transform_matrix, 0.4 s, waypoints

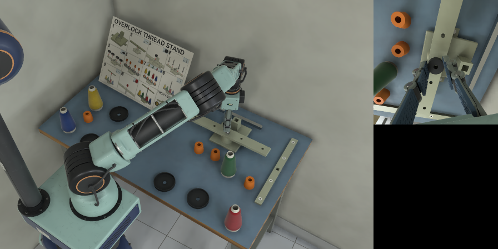R 611 -107 864, -1 1 -100, 87 49 0, 30. Base. Camera -353 -582 2083, 54 37 -75, 56 -83 -1
matrix: -0.491 0.871 -0.008 0.611 0.871 0.491 0.008 -0.107 0.011 -0.003 -1.000 0.864; gripper: 0.030
base: 0.000 0.000 0.000

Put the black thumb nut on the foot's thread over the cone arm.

matrix: -0.497 0.868 -0.002 0.614 0.868 0.497 0.002 -0.113 0.003 -0.001 -1.000 0.863; gripper: 0.025
